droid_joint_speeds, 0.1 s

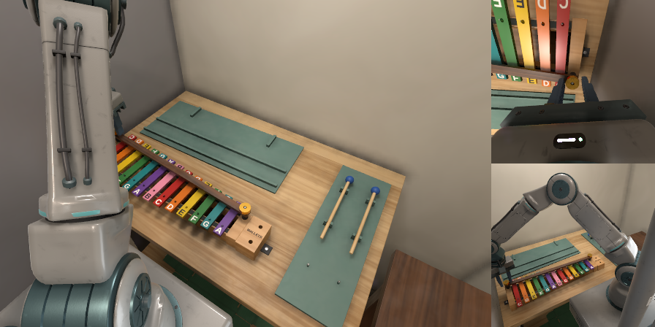R joints -34 42 28 93 -24 51 -121, 393 441 909, 0 0 -100, -20 98 0, 33. Torso joints 517. Camera 67 -213 1436, 58 36 -73, 53 -85 1

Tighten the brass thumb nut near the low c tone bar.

[0.00, 0.00, 0.00, 0.00, 0.00, 0.00, 0.00, 0.70, 0.000]
